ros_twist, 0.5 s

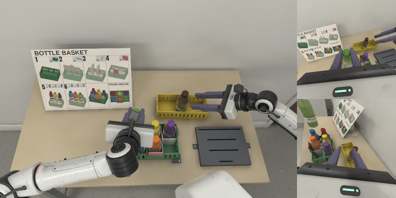R 556 -145 1007, 45 69 -57, 84 -55 0, 46. L 473 108 1129, 77 -21 -60, -26 -97 0, 29. Base. Camera 112 141 1812, 51 -10 -85, -15 -99 3

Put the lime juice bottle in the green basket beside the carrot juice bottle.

right_twist: {linear: {x: 0.000, y: 0.000, z: 0.000}, angular: {x: 0.00, y: 0.00, z: 0.00}}
right_gripper: {position: 0.046}
left_twist: {linear: {x: -0.057, y: -0.213, z: 0.000}, angular: {x: 0.01, y: -0.01, z: -0.51}}
left_gripper: {position: 0.000}
cmd_vel: {linear: {x: 0.000, y: 0.000}, angular: {z: 0.000}}
